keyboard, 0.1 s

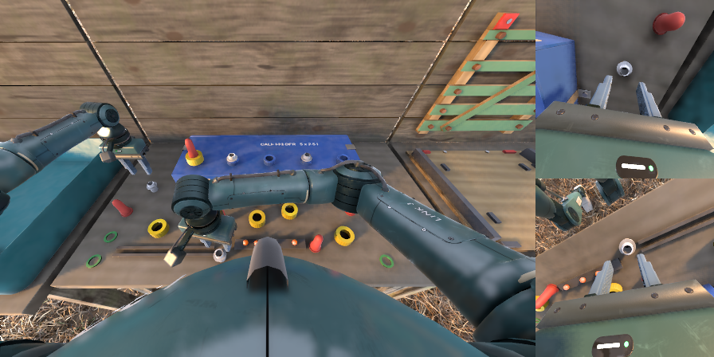R -130 461 186, 0 100 0, -98 0 20, 44. L -446 446 442, -1 100 0, -100 -1 -1, 44. Base. Head 0 48. Camera 555, 0 74 67, 100 0 0

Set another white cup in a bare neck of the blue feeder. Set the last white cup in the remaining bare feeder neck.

R> a1 f7 L> f9 s1
